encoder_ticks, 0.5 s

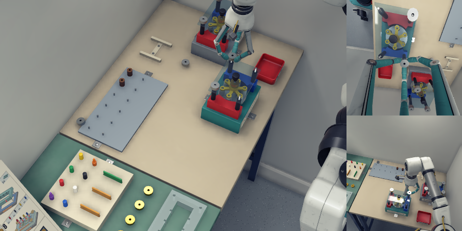R joints 119 71 -97 102 -82 102 -132, 480 -359 154, 3 -3 -100, 96 -29 3, 20, tips 0 -15 198, 14 9 199, -15 9 199. Torso joints 280. Base. Camera 48 793 1439, 29 -53 -80, -85 -52 4
3399,2857,939,3210,1115,3211,547,20,0,-15,198,14,9,199,-15,9,199,280,0,0,2048

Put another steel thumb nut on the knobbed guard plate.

3394,2862,938,3212,1113,3203,443,5,0,1,192,-9,-3,190,9,-5,189,281,0,0,2048
